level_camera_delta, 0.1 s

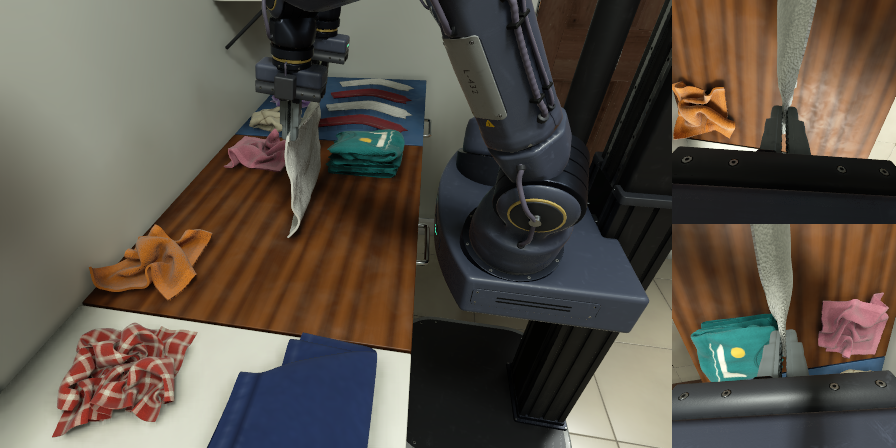R -48 312 901, -12 99 3, -97 -12 20, 4. L -91 312 689, -12 99 2, 97 12 -20, 4. Base. Camera 1349, -2 61 80, 100 3 0

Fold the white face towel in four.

R524516495500500502499 L524516495501500503496 B500500500
